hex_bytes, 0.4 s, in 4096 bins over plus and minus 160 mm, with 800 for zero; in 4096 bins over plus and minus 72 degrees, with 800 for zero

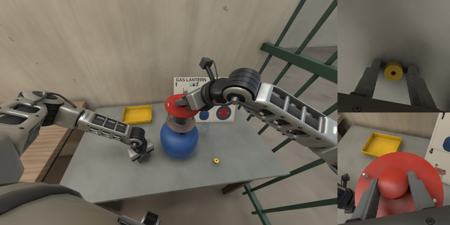R 55 267 334, -48 64 60, 78 0 63, 41. L -130 594 252, -1 100 0, 84 0 54, 40. Base. Head 17 45. Camera 610, 0 71 71, 100 0 0

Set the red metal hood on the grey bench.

8208017E0800800800B158008007C0800800800A25800800800800800
